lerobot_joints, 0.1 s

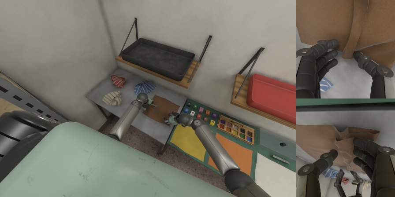R joints 22 15 -47 74 -35 -39 -89, 539 22 33, 32 41 -85, -95 20 -26, 30, tips 0 -25 145, 23 23 146, 0 23 147, -23 23 147. L joints 8 1 0 78 -8 -64 0, 589 221 27, 37 -4 -93, -92 13 -37, 30, tips 0 25 145, 23 -23 147, 0 -23 146, -23 -23 147. Torso joints 869. Base. Head 23 54. Camera 121 28 845, 53 22 -81, 39 -92 0
{"right_j1.pos": 22.0, "right_j2.pos": 14.6, "right_j3.pos": -46.8, "right_j4.pos": 74.3, "right_j5.pos": -35.0, "right_j6.pos": -38.9, "right_j7.pos": -89.4, "right_grip.pos": 24, "right_thumb_x.pos": 0.0, "right_thumb_y.pos": -24.9, "right_thumb_z.pos": 144.8, "right_index_x.pos": 23.0, "right_index_y.pos": 22.6, "right_index_z.pos": 146.2, "right_middle_x.pos": 0.0, "right_middle_y.pos": 22.9, "right_middle_z.pos": 146.5, "right_ring_x.pos": -23.0, "right_ring_y.pos": 22.7, "right_ring_z.pos": 146.6, "left_j1.pos": 7.6, "left_j2.pos": 1.1, "left_j3.pos": -0.3, "left_j4.pos": 77.9, "left_j5.pos": -8.1, "left_j6.pos": -63.7, "left_j7.pos": 0.5, "left_grip.pos": 24, "left_thumb_x.pos": 0.0, "left_thumb_y.pos": 24.6, "left_thumb_z.pos": 144.6, "left_index_x.pos": 23.0, "left_index_y.pos": -23.1, "left_index_z.pos": 146.6, "left_middle_x.pos": 0.0, "left_middle_y.pos": -23.5, "left_middle_z.pos": 146.4, "left_ring_x.pos": -23.0, "left_ring_y.pos": -23.0, "left_ring_z.pos": 146.6, "t1.pos": 868.8, "forward.pos": 0.0, "left.pos": 0.0, "turn_left.pos": 0.0, "pan.pos": 22.8, "tilt.pos": 54.4}

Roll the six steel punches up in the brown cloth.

{"right_j1.pos": 23.6, "right_j2.pos": 13.8, "right_j3.pos": -46.6, "right_j4.pos": 71.5, "right_j5.pos": -35.5, "right_j6.pos": -37.9, "right_j7.pos": -89.9, "right_grip.pos": 24, "right_thumb_x.pos": 0.0, "right_thumb_y.pos": -24.9, "right_thumb_z.pos": 144.9, "right_index_x.pos": 23.0, "right_index_y.pos": 23.2, "right_index_z.pos": 146.5, "right_middle_x.pos": 0.0, "right_middle_y.pos": 23.3, "right_middle_z.pos": 146.6, "right_ring_x.pos": -23.0, "right_ring_y.pos": 23.1, "right_ring_z.pos": 146.6, "left_j1.pos": 9.2, "left_j2.pos": 1.1, "left_j3.pos": -0.5, "left_j4.pos": 75.9, "left_j5.pos": -7.9, "left_j6.pos": -63.2, "left_j7.pos": 0.4, "left_grip.pos": 24, "left_thumb_x.pos": 0.0, "left_thumb_y.pos": 24.4, "left_thumb_z.pos": 145.1, "left_index_x.pos": 23.0, "left_index_y.pos": -22.7, "left_index_z.pos": 146.5, "left_middle_x.pos": 0.0, "left_middle_y.pos": -23.9, "left_middle_z.pos": 146.4, "left_ring_x.pos": -23.0, "left_ring_y.pos": -22.9, "left_ring_z.pos": 146.6, "t1.pos": 868.6, "forward.pos": 0.0, "left.pos": 0.0, "turn_left.pos": 0.0, "pan.pos": 22.6, "tilt.pos": 54.3}
